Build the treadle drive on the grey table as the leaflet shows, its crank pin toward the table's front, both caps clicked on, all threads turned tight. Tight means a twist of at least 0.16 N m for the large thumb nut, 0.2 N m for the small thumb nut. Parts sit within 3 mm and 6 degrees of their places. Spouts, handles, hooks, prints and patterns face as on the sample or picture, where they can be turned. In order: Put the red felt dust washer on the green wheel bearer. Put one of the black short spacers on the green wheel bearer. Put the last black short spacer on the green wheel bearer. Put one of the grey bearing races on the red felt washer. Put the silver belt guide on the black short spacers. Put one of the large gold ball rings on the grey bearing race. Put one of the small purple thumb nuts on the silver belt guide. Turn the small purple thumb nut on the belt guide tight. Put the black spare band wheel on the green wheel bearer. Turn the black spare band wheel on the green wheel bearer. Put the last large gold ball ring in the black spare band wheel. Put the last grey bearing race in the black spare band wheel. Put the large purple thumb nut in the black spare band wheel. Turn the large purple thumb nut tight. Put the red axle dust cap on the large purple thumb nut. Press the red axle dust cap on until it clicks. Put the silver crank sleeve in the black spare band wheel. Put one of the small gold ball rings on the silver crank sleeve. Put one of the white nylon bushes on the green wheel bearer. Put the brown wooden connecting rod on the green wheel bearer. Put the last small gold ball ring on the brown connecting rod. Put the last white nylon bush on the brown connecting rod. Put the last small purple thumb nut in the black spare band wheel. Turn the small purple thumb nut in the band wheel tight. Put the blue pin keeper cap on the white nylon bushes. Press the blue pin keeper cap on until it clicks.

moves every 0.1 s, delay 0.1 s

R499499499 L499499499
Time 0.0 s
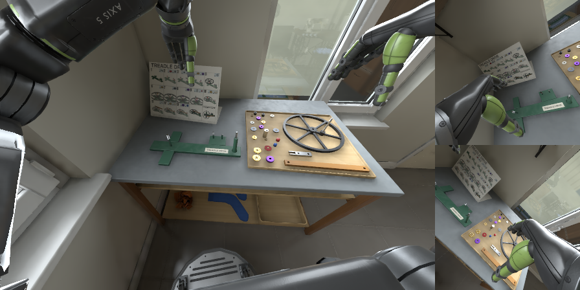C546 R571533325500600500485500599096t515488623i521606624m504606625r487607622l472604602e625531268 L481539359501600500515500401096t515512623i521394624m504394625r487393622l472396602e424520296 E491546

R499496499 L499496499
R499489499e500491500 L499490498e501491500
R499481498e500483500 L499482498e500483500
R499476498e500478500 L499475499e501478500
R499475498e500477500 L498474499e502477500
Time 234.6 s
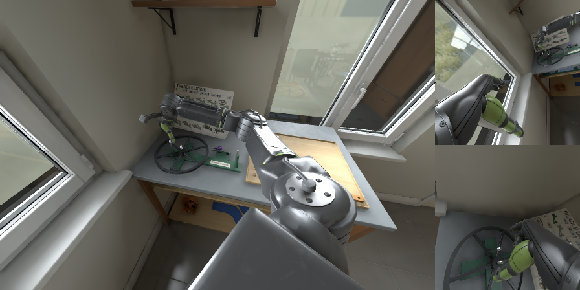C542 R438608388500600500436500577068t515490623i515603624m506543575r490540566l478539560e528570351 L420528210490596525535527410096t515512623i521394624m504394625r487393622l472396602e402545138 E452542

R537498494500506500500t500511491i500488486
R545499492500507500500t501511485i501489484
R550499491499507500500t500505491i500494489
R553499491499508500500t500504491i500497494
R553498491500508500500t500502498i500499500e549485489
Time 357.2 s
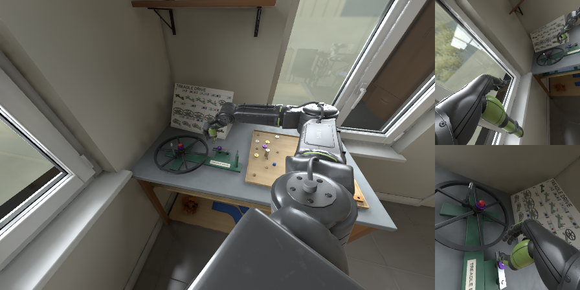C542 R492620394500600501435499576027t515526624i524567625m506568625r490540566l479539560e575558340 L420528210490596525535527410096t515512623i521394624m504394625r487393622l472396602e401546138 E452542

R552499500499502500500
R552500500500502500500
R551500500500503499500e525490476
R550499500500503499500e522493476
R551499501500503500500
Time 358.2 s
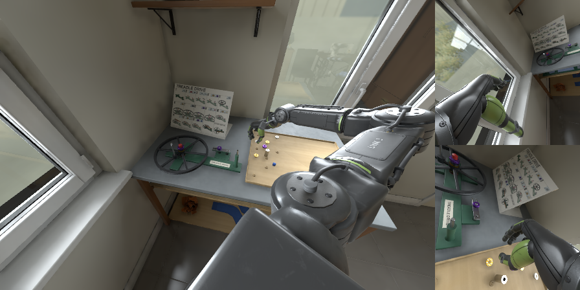C542 R549620395499600500444499583027t515526624i524567625m506568625r490540566l479539560e600547314 L420528210490596525535527410096t515512623i521394624m504394625r487393622l472396602e401546138 E452542

R537515500500502500500e506507490
R525524500500501500500e502511498
R514526500e499509503
R505521500e498508505
R500513500
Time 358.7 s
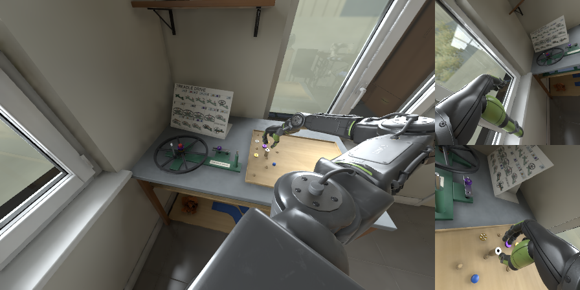C542 R567631395499600499447500585027t515526624i524567625m506568625r490540566l479539560e602551311 L420528210490596525535527410096t515512623i521394624m504394625r487393622l472396602e400546138 E452542

R498505500
hold
hold
R499499500
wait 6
R498499500
R497499500
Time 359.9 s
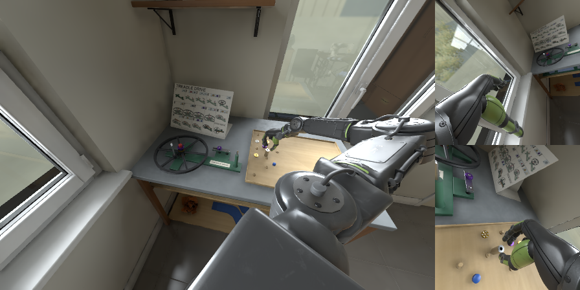C542 R567633396499600500447500585027t515526624i524567625m506568625r490540566l479539560e602552312 L420528210490596525535527410096t515512623i521394624m504394625r487393622l472396602e401545138 E452542

hold
hold
hold
R499505500501500499500
R499510500
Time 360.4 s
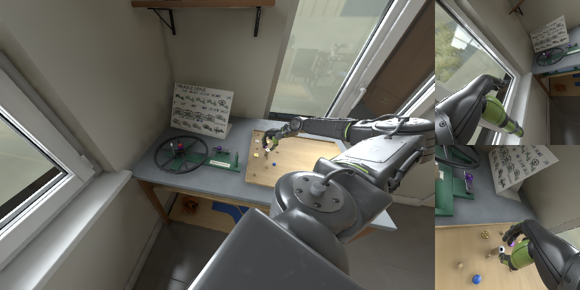C542 R567634396500600500447500585027t515526624i524567625m506568625r490540566l479539560e601552312 L420528210490596525535527410096t515512623i521394624m504394625r487393622l472396602e401545138 E452542

R499513500
R499513501
R499511500
R499507500
R499503500
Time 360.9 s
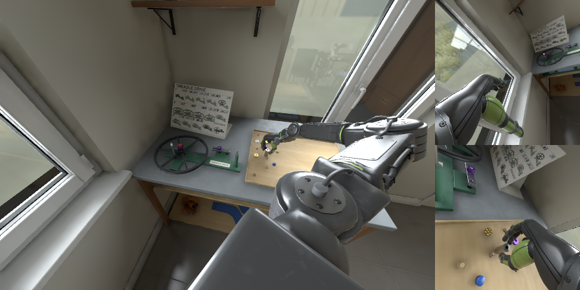C542 R567641396500600500447500585027t515526624i524567625m506568625r490540566l479539560e600553314 L420528210490596525535527410096t515512623i521394624m504394625r487393622l472396602e401545138 E452542

hold
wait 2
R498499499t500505500i500495500m500495500
hold
Ri500495500m500495500
Rt500504500i500494500m500495500
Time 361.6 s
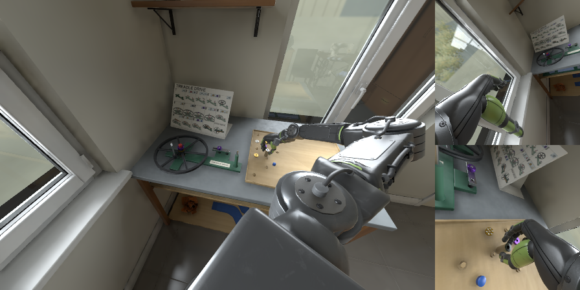C542 R567641395500600500447500585020t515529624i524564626m506565626r490540566l479539560e600554315 L420528210490596525535527410096t515512623i521394624m504394625r487393622l472396602e401546138 E452542

Rt500503500i500495500m500495500
Rt500504500i500494500m500497500
Rt500499500i500494500m500500499
Ri500494500
Rt500506498i499498498m500495498
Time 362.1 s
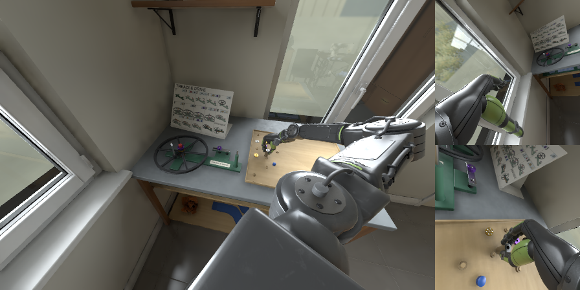C542 R567641396500600501447500585013t515531625i524556626m506562626r490540566l479539560e600554315 L420528210490596525535527410096t515512623i521394624m504394625r487393622l472396602e401546138 E452542

Rt501513497i498497498m500493498r500500497l500500498
Rt501512497i499499499m500495499l501500497
Rt501511497i499497499m500495498r500500497
Ri499496498m500494498r500500497l501501497
Rt500510497i499495498r500500497
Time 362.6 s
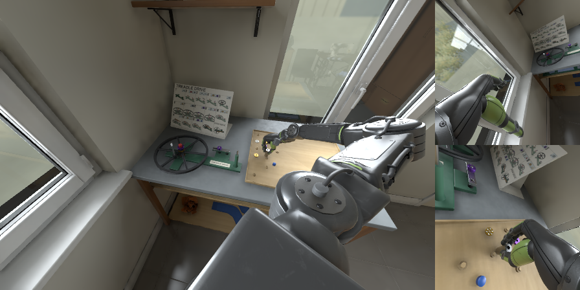C542 R567641396500600501447500585011t516533624i524557626m506561626r490540563l479539557e600554315 L420528210490596525535527410096t515512623i521394624m504394625r487393622l472396602e401545138 E452542

R499499500t500511497l500500498
R499495500m500493497r500500497l500500498
R499489500
R499478500r500501497l500501498
R498468500
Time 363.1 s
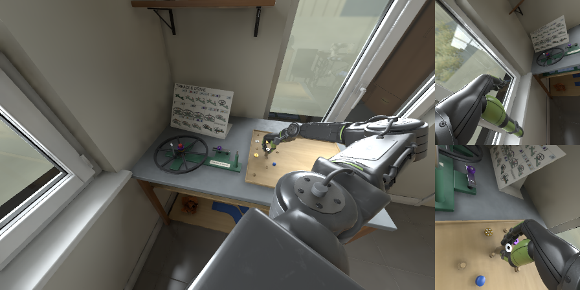C542 R566638395500600500447500584011t516533624i524556625m507560626r490540559l479540553e601552313 L420528210490596525535527410096t515512623i521394624m504394625r487393622l472396602e401545138 E452542

R492461499t500512496m499492497l500501498
R485460499t500514496i499495498r499501499
R471468499500499500500m499491496l500501499
R458479499500497500500r499501499
R449487499500495500500r500501499
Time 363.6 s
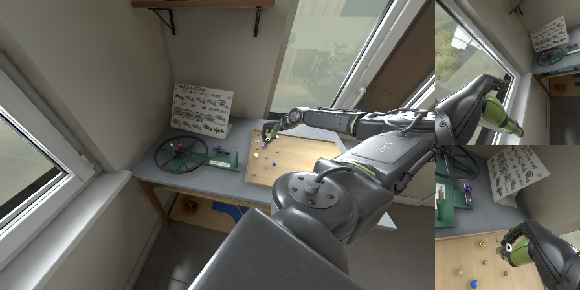C542 R560621395500600501446500584009t516534624i524555625m506561626r490542557l478541551e602547310 L420528210490596525535527410096t515512623i521394624m504394625r487393622l472396602e400545139 E452542

R444490499500495500500e490505518
R443492498499496500500
R444491498500496500500
R444492497500495500500
R444491497500495501500
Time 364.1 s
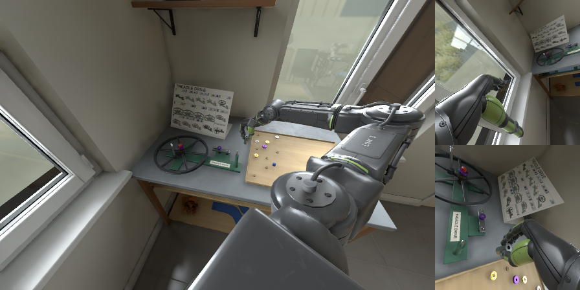C542 R528615393501600501438500579009t516534624i524555625m505560626r490542556l478542551e594549323 L420528210490596525535527410096t515512623i521394624m504394625r487393622l472396602e401546138 E452542

R444491497500496501500
R444491497500496500500
R444491497500496500500
R444491497500496500500
R445491497500496500500
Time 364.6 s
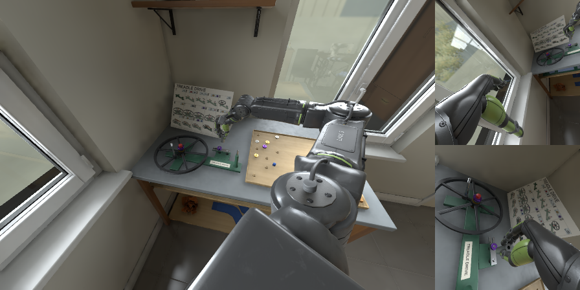C542 R498611391500600500432500574009t516534624i524555625m505560626r490542556l478542551e579555338 L420528210490596525535527410096t515512623i521394624m504394625r487393622l472396602e401546138 E452542

R445491497500496500500
R445491497500495500500t499513496i499497499m500490495r500501499
R446491497500495501500
R445491497501496501500e454502517
R446491497501496500500
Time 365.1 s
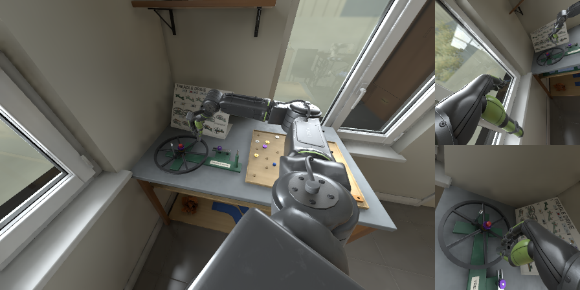C542 R468606390500600500426500567009t516534624i524555625m506560625r490543556l478542551e555560349 L420528210490596525535527410096t515512623i521394624m504394625r487393622l472396602e401546138 E452542

R450491497500496500500
R456492497500497500500
R468494497501498500500
R478496498501498501500
R490497499
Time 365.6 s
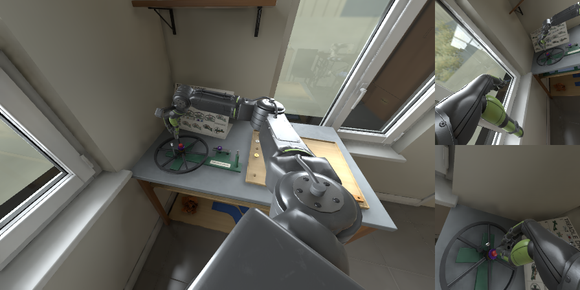C542 R446603388501600500423501563009t516534624i524555625m506560625r490543556l478542551e538560352 L420528210490596525535527410096t515512623i521394624m504394625r487393622l472396602e401545138 E452542

hold
R501498500500500500500t498513495
R501499500
hold
hold
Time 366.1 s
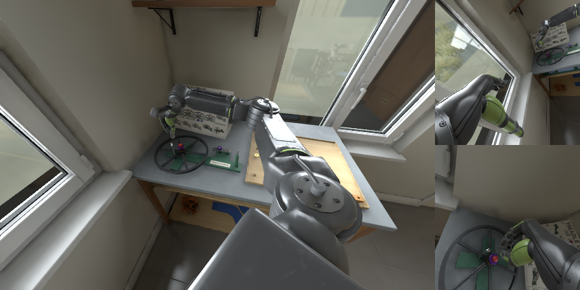C542 R443602388500600500422500562009t515534624i524555625m506560625r490543556l478542551e535560352 L420528210490596525535527410096t515512623i521394624m504394625r487393622l472396602e401545138 E452542

hold
R503498499
R504498499
hold
Rt498513496i499498499m500489494
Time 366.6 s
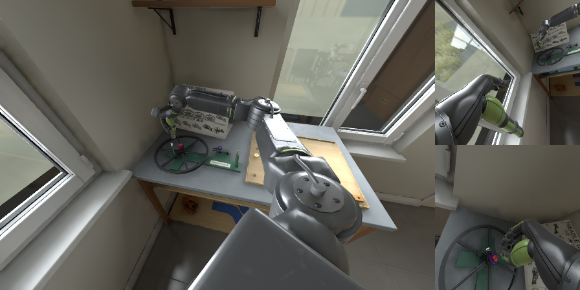C542 R443602388500600500422500562009t515534624i524555625m506560625r490543556l478542551e536560352 L420528210490596525535527410096t515512623i521394624m504394625r487393622l472396602e401545138 E452542

hold
hold
hold
hold
hold
R498501494
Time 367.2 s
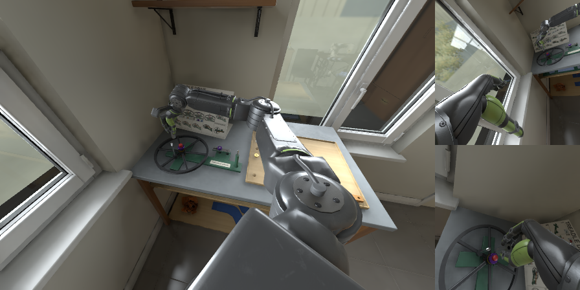C542 R443602388500600500422500562010t515533624i523555625m506560625r490543556l478542551e536560352 L420528210490596525535527410096t515512623i521394624m504394625r487393622l472396602e401545138 E452542

R495503489502500501500
R494505487
R494505489502500501500
R496506493
R499507497
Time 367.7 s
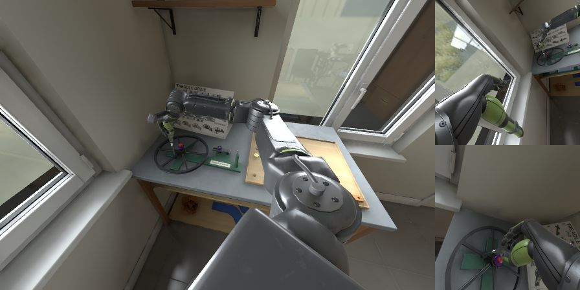C542 R440605383499600503422498562010t515533624i523555625m506560625r490543556l478542551e535562352 L420528210490596525535527410096t515512623i521394624m504394625r487393622l472396602e401545138 E452542

R501505500
R501502501
R501499501
R501499501
R502499500
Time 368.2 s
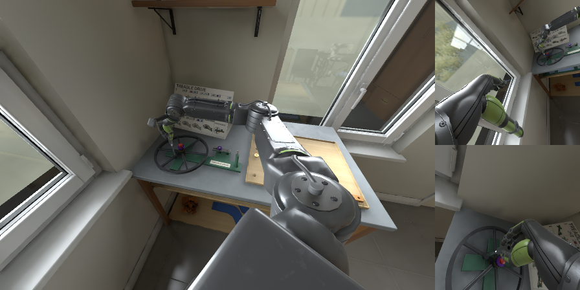C542 R440607384499600503422498562010t515533624i523555625m506560625r490543556l478542551e535563352 L420528210490596525535527410096t515512623i521394624m504394625r487393622l472396602e401545138 E452542

hold
R502499498t500514496i500499500
R501499498
R500499499
R499499499
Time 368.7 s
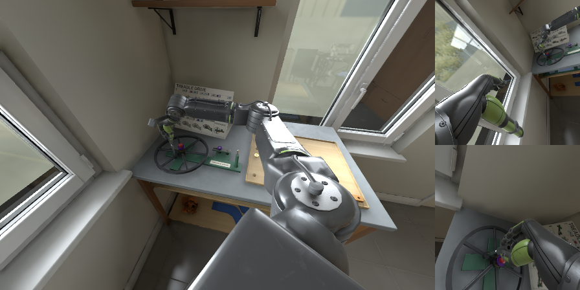C542 R440608383499600503422497562010t515534624i524556625m506560625r490543556l478542551e536563352 L420528210490596525535527410096t515512623i521394624m504394625r487393622l472396602e401545138 E452542

R499499500
hold
R500499501
R501500501
hold
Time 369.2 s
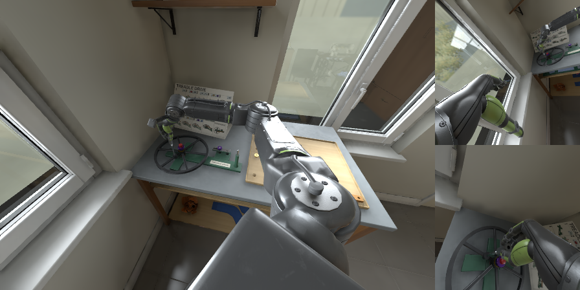C542 R440608384499600503422498563010t515534624i524556625m506560625r490543556l478542551e535563352 L420528210490596525535527410096t515512623i521394624m504394625r487393622l472396602e401545138 E452542

R502499499
R502500498
R501501498
hold
hold
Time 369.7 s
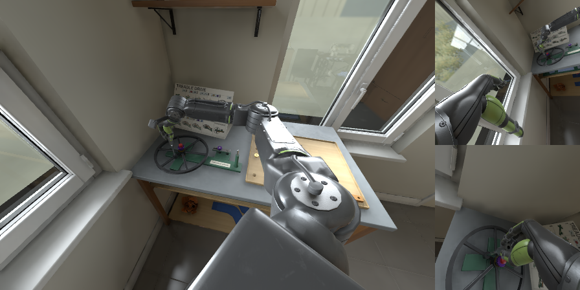C542 R440609384499600503422497562010t515534624i524556625m506560625r490543556l478542551e535563352 L420528210490596525535527410096t515512623i521394624m504394625r487393622l472396602e401545138 E452542

hold
R501506499
R501515499
R502523499e501506499
R501526500e499507499
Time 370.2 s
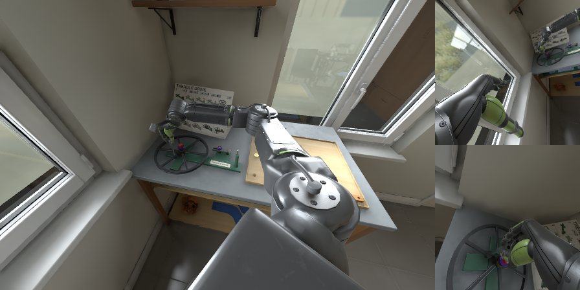C542 R440615383499600503422497563010t515534624i524556625m506561625r490543556l478542551e535565352 L420528210490596525535527410096t515512623i521394624m504394625r487393622l472396602e401546138 E452542

R501527499e497509499
R501526499
R501520499
R501514499
R501506499
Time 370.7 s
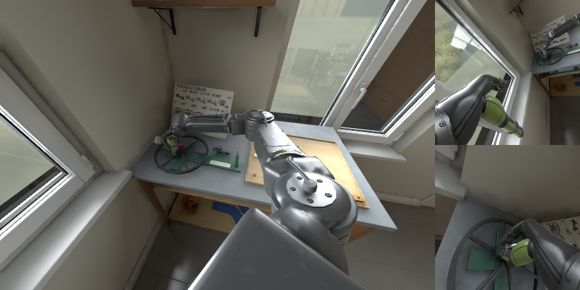C542 R440628383499600503422498563010t515534624i524556625m506561625r490543556l478542551e534570351 L420528210490596525535527410096t515512623i521394624m504394625r487393622l472396602e401545138 E452542

hold
hold
hold
hold
hold
R500498500
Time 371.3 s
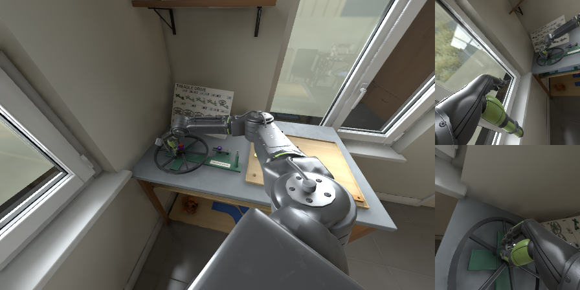C542 R440629383499600503422498563010t515534624i524556625m506561625r490543556l478542551e534570351 L420528210490596525535527410096t515512623i521394624m504394625r487393622l472396602e401545138 E452542

hold
R500498499
hold
hold
R505498497
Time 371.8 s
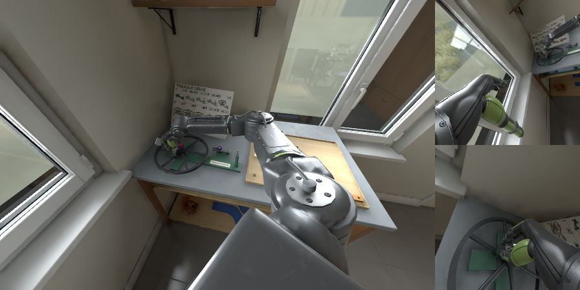C542 R440629383499600503422497563010t515534624i524556625m506561625r490543556l478542551e534570351 L420528210490596525535527410096t515512623i521394624m504394625r487393622l472396602e401545138 E452542

R508498494
R510499494t498512496i500497499
R509499495
R508499496
R505499497
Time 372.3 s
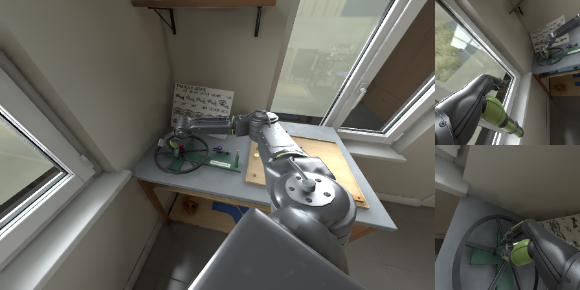C542 R444628382499600503422497563009t515535624i524555625m506561625r490543556l478542551e538570351 L420528210490596525535527410096t515512623i521394624m504394625r487393622l472396602e401545138 E452542

R503499498
Rt499512496i499499500m500487494
hold
hold
hold
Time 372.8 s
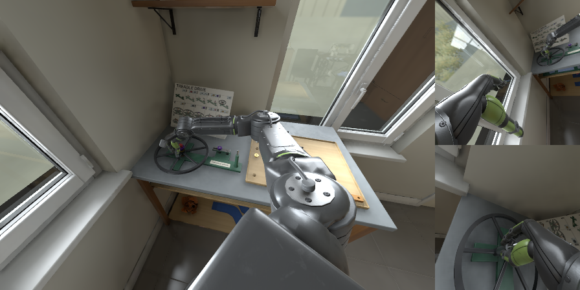C542 R445629381499600503422497563009t515534624i524555625m507561625r490543556l478542551e539570351 L420528210490596525535527410096t515512623i521394624m504394625r487393622l472396602e401546138 E452542

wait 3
R501499499t500506498i500499500m499494498
Rt500501500i500500501m500499500
Rt500498500i500502500m500502500
Rt500496500i500505500m501504500
Rt500493500i500514500m500507499r500499502l500499501
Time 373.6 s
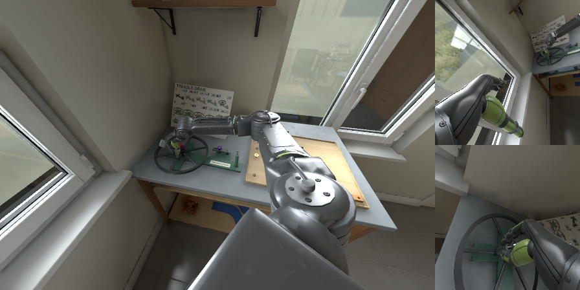C542 R445629381499600503422497563012t514533624i524556626m507563626r490543556l478542551e539570351 L420528210490596525535527410096t515512623i521394624m504394625r487393622l472396602e401545138 E452542

Ri500511500m500507500r500496503l500499504
Ri500506500m499502500r500499505l500499503
Rt501499500m500499500r500499504l501499505
Rr500502505
Rr500499505l500500503
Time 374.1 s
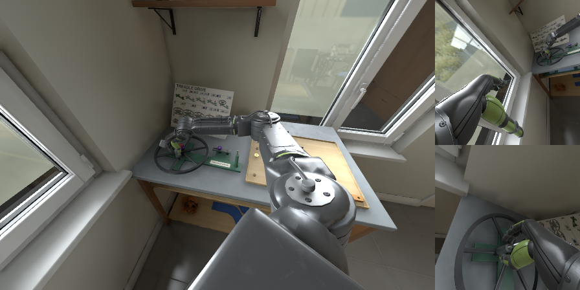C542 R445629381499600503422497563027t514526624i524567626m506569625r490541560l478540555e539570351 L420528210490596525535527410096t515512623i521394624m504394625r487393622l472396602e401545138 E452542

R500495500m500499500r500499504l500500502
R500488500r500499503l500500502
R500479499
R501469499
R500464499l501499501
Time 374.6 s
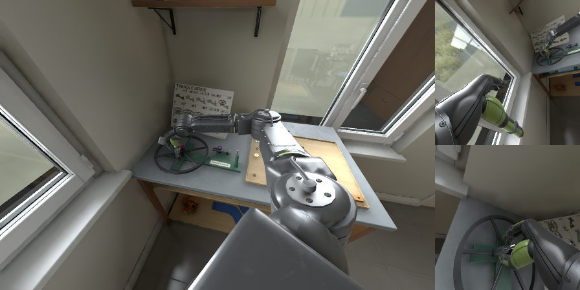C542 R445622381499600503422497563026t515526624i524567626m507567625r490540566l478540559e540567351 L420528210490596525535527410096t515512623i521394624m504394625r487393622l472396602e401545138 E452542

R500464500
R500470499e499485502
R500478500e501489501
R501487500
R501495500
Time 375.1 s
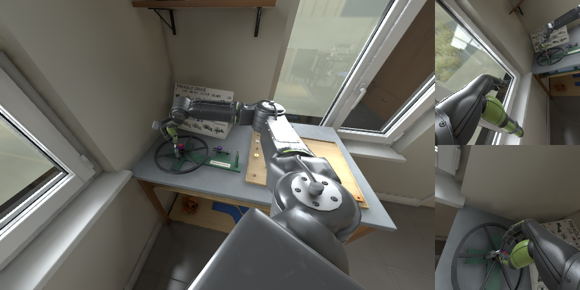C542 R444607381499600503422497562026t515526624i524567626m507567625r490540566l479539560e540561352 L420528210490596525535527410096t515512623i521394624m504394625r487393622l472396602e401546138 E452542

R501498500
hold
hold
B504498500
B514491500
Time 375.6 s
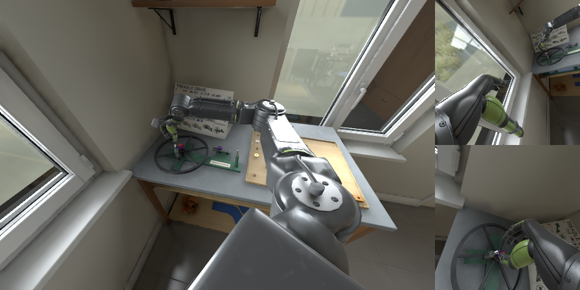C542 R445606381499600503422497562026t515526624i524567626m507567625r490540566l479539560e540561352 L420528210490596525535527410096t515512623i521394624m504394625r487393622l472396602e401546139 E452542

B528483500
B538477500
B540476500
B536478500
B525485500
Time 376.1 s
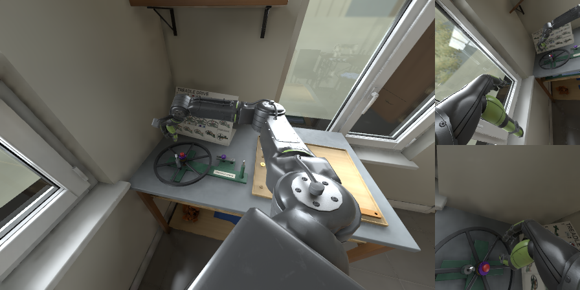C543 R445607380499600502422498563026t515526624i524567626m507567625r490540566l479539560e541561350 L420528210490597524535526410096t515512623i521394624m504394625r487393622l472396602e402545136 E452542

B510494500
hold
hold
hold
hold
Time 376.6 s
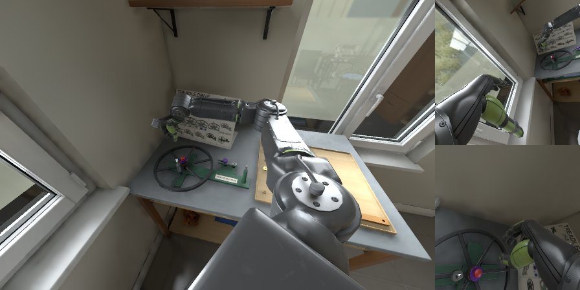C542 R445605381499600504422497562026t515526624i524567626m507567625r490540566l479539560e540561354 L420528210490596525535528411096t515512623i521394624m504394625r487393622l472396602e401546140 E452542

hold
hold
hold
hold
R511498497500502500500t500498500i500503500m500503500
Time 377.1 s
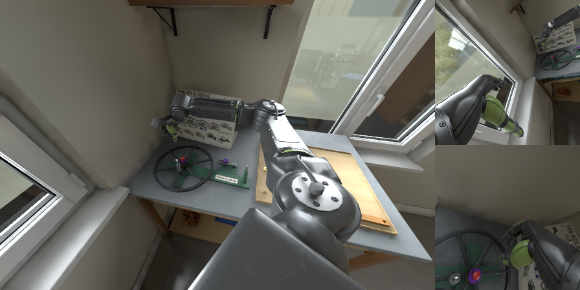C542 R445606381499600503422497562026t515526624i524567626m507567625r490540566l479539560e540561352 L420528210490596525535527410096t515512623i521394624m504394625r487393622l472396602e401546138 E452542

R522499497500504500500
R534499497500505500500
R544499496500507500500t500499500
R551499494499508500500
R554499493499509500500
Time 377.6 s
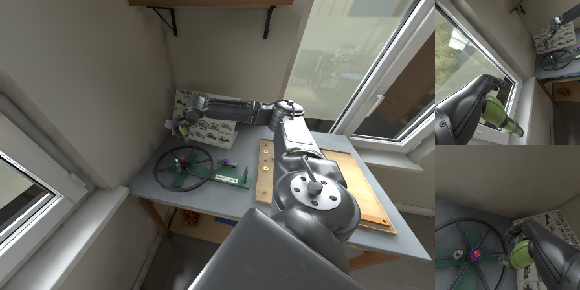C542 R464606379499600503430498571031t515524624i524570626m507570625r490540566l479539560e558560348 L420528210490596525535527410096t515512623i521394624m504394625r487393622l472396602e401546138 E452542

R555499494499509500500
R555498494499509500500
R554499494499509500500
R554499494500509500500
R555499494500509500500
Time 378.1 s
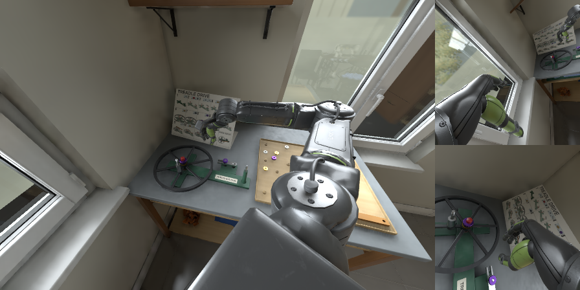C542 R491606376499600502442498581031t515524624i524570626m507570625r490540566l479539560e578555338 L420528210490596525535527410096t515512623i521394624m504394625r487393622l472396602e401546138 E452542

R555499494499509500500
R555500494499509499500e533488462
R554500494499509499500e530491460
R553499495499510500500
R551500495499512500500
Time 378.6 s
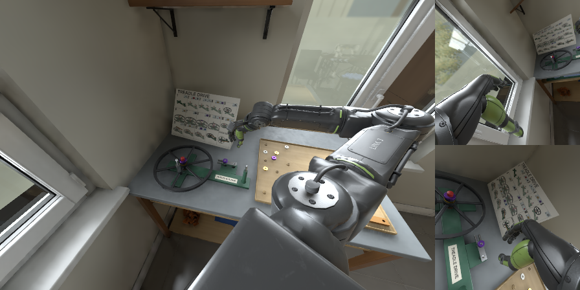C542 R525607373499600501459498591031t515524624i524570626m507570625r490540566l479539560e601547313 L420528210490596525535527410096t515512623i521394624m504394625r487393622l472396602e401546138 E452542

R548503495499514500500
R544507495499515500500
R544516496499510499500
R543525496e508497474
R538536496e505503483
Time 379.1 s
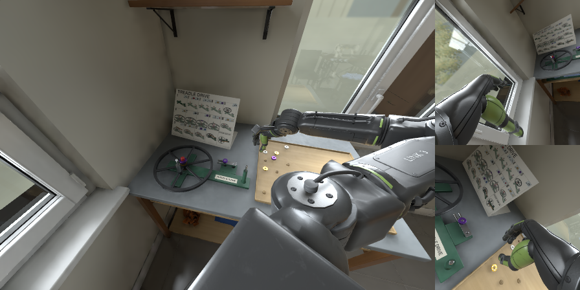C542 R548612371500600500478500597031t515524624i524570626m507570625r490540566l479539560e607542298 L420528210490596525535527410096t515512623i521394624m504394625r487393622l472396602e401546138 E452542

R529543497e503508493
R518545498e501515502
R508543499
R502533500
R500522500
